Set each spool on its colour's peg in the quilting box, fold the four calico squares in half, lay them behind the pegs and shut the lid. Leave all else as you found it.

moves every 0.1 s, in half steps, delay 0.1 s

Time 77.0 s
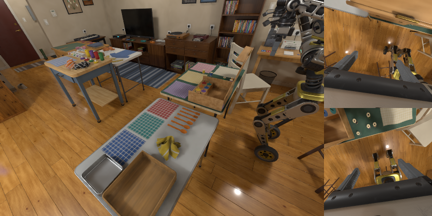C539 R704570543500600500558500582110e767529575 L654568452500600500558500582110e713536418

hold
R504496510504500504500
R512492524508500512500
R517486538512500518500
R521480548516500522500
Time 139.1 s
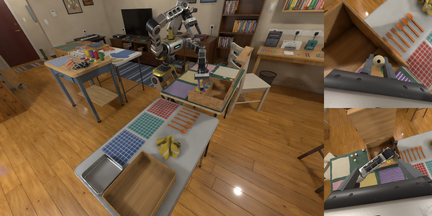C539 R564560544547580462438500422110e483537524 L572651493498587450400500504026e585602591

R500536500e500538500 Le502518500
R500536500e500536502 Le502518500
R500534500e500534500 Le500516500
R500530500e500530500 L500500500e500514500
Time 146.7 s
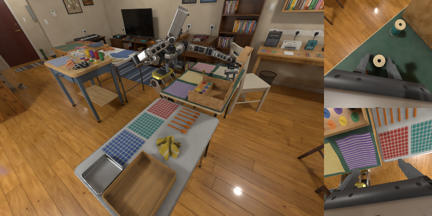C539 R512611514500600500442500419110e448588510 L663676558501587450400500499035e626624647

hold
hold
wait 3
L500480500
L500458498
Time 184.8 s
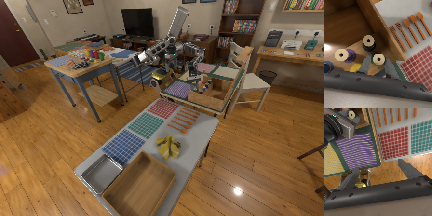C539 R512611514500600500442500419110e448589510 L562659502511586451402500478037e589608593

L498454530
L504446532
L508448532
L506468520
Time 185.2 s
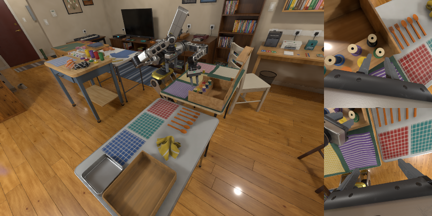C539 R512611514500600500442500419110e448589510 L562648508511586451402500478037e594602596

L502490508
L500500500
hold
L502500506500500500509
L512500530500502500500e528488522
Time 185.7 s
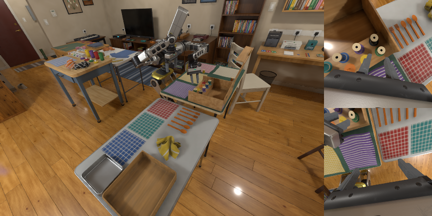C539 R512611514500600500442500419110e448589510 L562646510511586451402500478037e596600597

L523498556500506500500e551490541
L533498577500508500500e567494559
L537500589502510500500
L539500595502510500500
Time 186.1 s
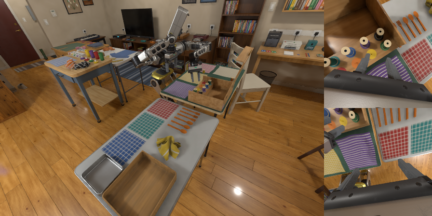C539 R512611514500600500442500419110e448589510 L567645520509586450402500482046e605598605

L539498595502510500500
L539498595500510500500
L539498595500512500500e551496595
L539498595502512500500
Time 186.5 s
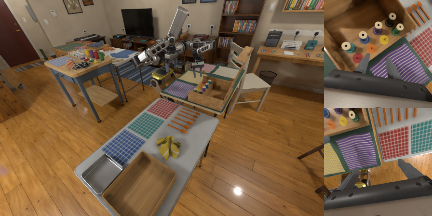C539 R512611514500600500442500419110e448589510 L575645540506586450401500489046e619599623

L539498595502510500500
L539500597502510500500
L539500597502510500500
L539500595502510500500
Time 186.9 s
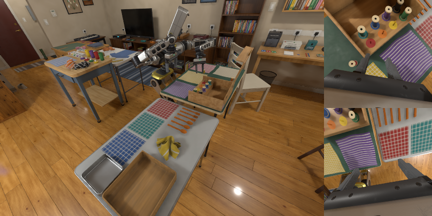C539 R512611514500600500442500419110e448589510 L582645558502586449400500496046e627599645

L539500595500510500500
L539506595500510500500
L539514595502510500500
L539524591
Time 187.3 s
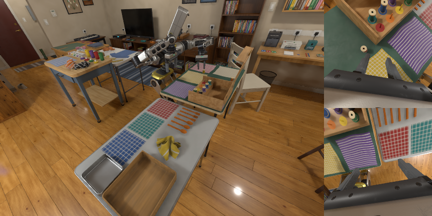C539 R512611514500600500442500419110e448589510 L591645581498586449400500504046e628603672

L537532589500504500500
L537538589500504500500
L537538589502504500500
L537538587502504500500
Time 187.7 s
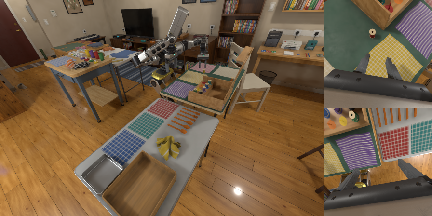C539 R512611514500600500442500419110e448589510 L599651600496586449400500508046e617607698

L537540587500504500500
L537540587500504500500
L533538583e423496561
L527540566502504500500e441498541
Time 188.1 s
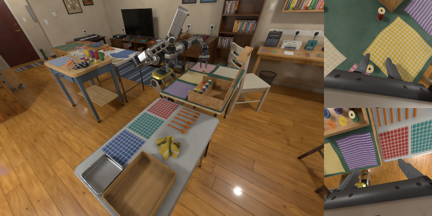C539 R512611514500600500442500419110e448589510 L606658617495586450401500511046e600607718

L521542544e468500523
L512546514
L502546488
L496544476
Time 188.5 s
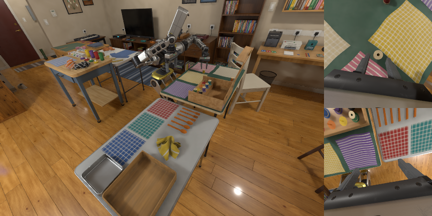C539 R512611514500600500442500419110e448589510 L611668629494586450401500513046e592607723

L496534480
L498518488
hold
hold
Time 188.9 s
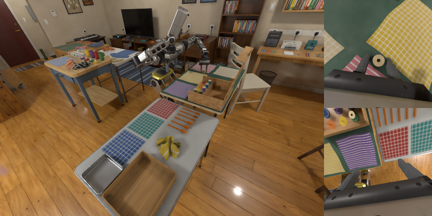C539 R512611514500600500442500419110e448589510 L611676625493587450401500513046e598608719

L500500502500500500460
L500500500500500500460
L500500500500500500471
hold
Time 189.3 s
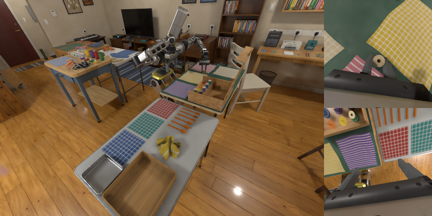C539 R512611514500600500442500419110e448589510 L611676625494587450401500513026e598608719

hold
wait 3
L502480500
L500458500
L498436496
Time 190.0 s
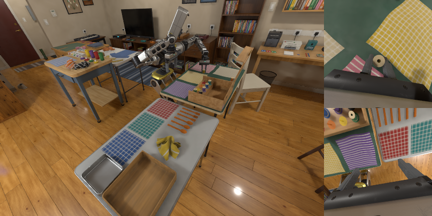C539 R512611514500600500442500419110e448589510 L611674625494587450401500513027e597608719

L494422488
L490414470
L483414452
L479420440
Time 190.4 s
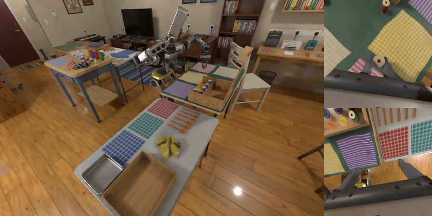C539 R512611514500600500442500419110e448589510 L610658622494587450401500512027e598607719

L475430430
Re498500500 L471450420498494500500e575482417
L469468410498486500500
L467484403500484500500
